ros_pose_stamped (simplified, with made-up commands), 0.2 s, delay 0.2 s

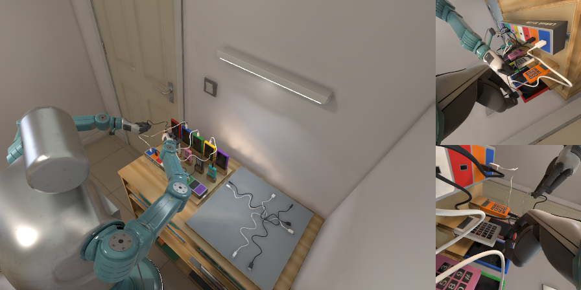R 652 171 945, 90 4 -44, 0 100 9, 0, tips 15 37 105, 19 53 107, 6 45 63. L 575 324 990, 96 0 -28, 0 100 0, 3, tips 15 -34 124, 16 -59 125, 6 -45 63. Base. Camera 29 -522 1843, 58 39 -71, 63 -77 9
right_pose: {position: {x: 0.6515, y: 0.1706, z: 0.9448}, orientation: {x: 0.023, y: 0.848, z: 0.038, w: 0.529}}
right_gripper: {position: 0.0000}
right_thumb: {thumb_x: 0.0150, thumb_y: 0.0373, thumb_z: 0.1049}
right_index: {index_x: 0.0193, index_y: 0.0529, index_z: 0.1068}
right_middle: {middle_x: 0.0064, middle_y: 0.0446, middle_z: 0.0628}
left_pose: {position: {x: 0.5752, y: 0.3240, z: 0.9898}, orientation: {x: -0.001, y: 0.800, z: 0.001, w: 0.600}}
left_gripper: {position: 0.0029}
left_thumb: {thumb_x: 0.0154, thumb_y: -0.0338, thumb_z: 0.1240}
left_index: {index_x: 0.0157, index_y: -0.0585, index_z: 0.1252}
left_middle: {middle_x: 0.0064, middle_y: -0.0448, middle_z: 0.0630}
base: {forward: 0.0000, left: 0.0000, turn_left: 0.000}

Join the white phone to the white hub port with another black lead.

right_pose: {position: {x: 0.6517, y: 0.1699, z: 0.9539}, orientation: {x: 0.023, y: 0.848, z: 0.037, w: 0.529}}
right_thumb: {thumb_x: 0.0222, thumb_y: 0.0586, thumb_z: 0.0922}
right_index: {index_x: 0.0242, index_y: 0.0322, index_z: 0.0891}
right_middle: {middle_x: 0.0064, middle_y: 0.0447, middle_z: 0.0628}
left_pose: {position: {x: 0.5758, y: 0.3241, z: 0.9896}, orientation: {x: -0.001, y: 0.800, z: 0.001, w: 0.600}}
left_gripper: {position: 0.0000}
left_thumb: {thumb_x: 0.0185, thumb_y: -0.0582, thumb_z: 0.1141}
left_index: {index_x: 0.0198, index_y: -0.0347, index_z: 0.1151}
left_middle: {middle_x: 0.0064, middle_y: -0.0449, middle_z: 0.0631}
base: {forward: -0.0001, left: -0.0001, turn_left: 0.000}
